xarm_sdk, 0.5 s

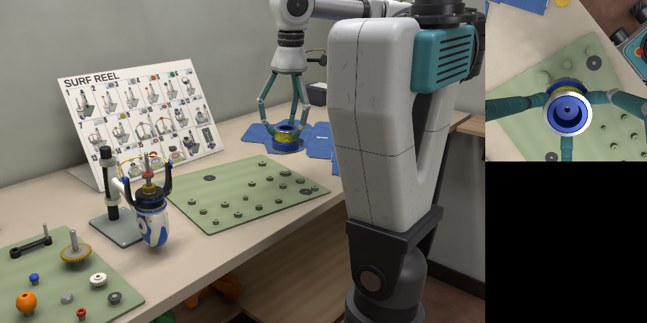R 397 -245 145, 0 0 -100, -31 95 0, 48, tips 0 -28 199, 27 16 199, -27 16 199. Camera -204 550 486, 63 -67 -39, -73 -69 1
arm.set_servo_cartesian([396.9, -244.6, 145.3, -179.9, 0.3, -162.0])
arm.set_gripper_position(231)
arm.move_thumb(0.0, -28.3, 198.7)
arm.move_index(26.6, 16.0, 199.1)
arm.move_middle(-26.6, 16.2, 199.1)

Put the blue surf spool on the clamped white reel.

arm.set_servo_cartesian([399.0, -115.3, 196.1, -180.2, 0.3, -159.1])
arm.set_gripper_position(159)
arm.move_thumb(0.0, -9.9, 193.6)
arm.move_index(0.8, 0.0, 190.2)
arm.move_middle(-0.3, 0.0, 190.3)
